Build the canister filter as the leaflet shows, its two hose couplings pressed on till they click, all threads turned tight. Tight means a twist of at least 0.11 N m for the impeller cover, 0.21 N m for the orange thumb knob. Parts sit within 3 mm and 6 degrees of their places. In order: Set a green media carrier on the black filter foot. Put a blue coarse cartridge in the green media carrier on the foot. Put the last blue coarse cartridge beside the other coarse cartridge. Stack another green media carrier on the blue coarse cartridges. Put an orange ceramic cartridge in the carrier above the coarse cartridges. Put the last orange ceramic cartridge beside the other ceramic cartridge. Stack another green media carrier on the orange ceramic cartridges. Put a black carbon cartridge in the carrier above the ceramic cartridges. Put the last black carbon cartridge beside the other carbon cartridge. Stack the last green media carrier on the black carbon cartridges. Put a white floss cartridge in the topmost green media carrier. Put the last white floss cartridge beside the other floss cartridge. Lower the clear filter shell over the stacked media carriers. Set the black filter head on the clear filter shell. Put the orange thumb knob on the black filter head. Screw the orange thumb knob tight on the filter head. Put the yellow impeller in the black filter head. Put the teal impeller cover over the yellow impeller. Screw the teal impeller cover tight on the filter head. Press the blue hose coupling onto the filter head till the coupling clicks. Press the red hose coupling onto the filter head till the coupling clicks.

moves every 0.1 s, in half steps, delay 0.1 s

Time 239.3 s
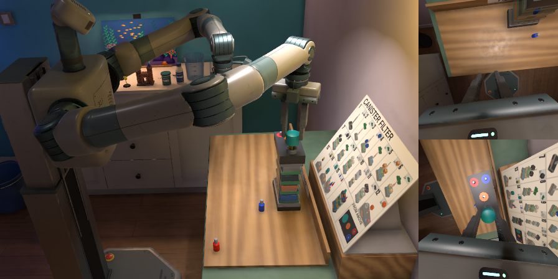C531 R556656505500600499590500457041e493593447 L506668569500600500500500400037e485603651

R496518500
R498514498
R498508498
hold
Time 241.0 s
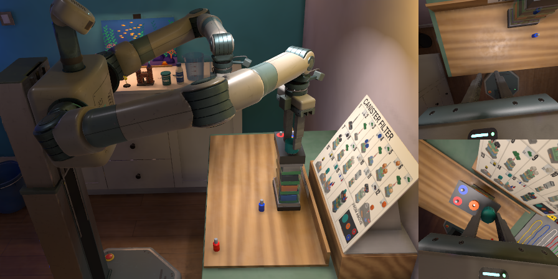C531 R555662506499600500528500404042e493593447 L506668569500600500500500400037e485603651

R498502498500624500500
R498502500500624500500
R498502500498624500500
R498502500498624500500
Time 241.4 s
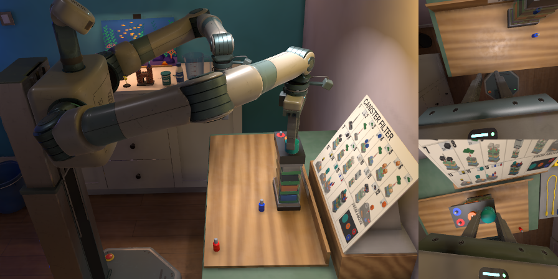C531 R555662506499600500456500410041e493591448 L506668569500600500500500400037e485603651

R498502498500624500500e497480514
R498502498500624500500
R498502498500624500500
R498502498498624500500
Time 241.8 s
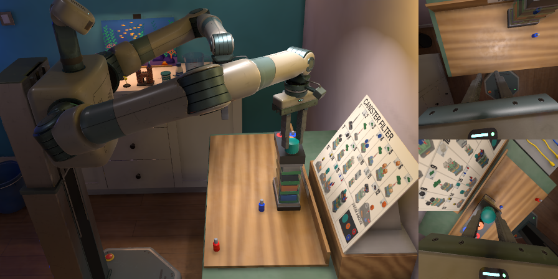C531 R555662506500600501407500464042e491587449 L506668569500600500500500400037e485603651

R498502498500624500500
R498502500500624500500
R498502500500616500500
R498502498500582500500
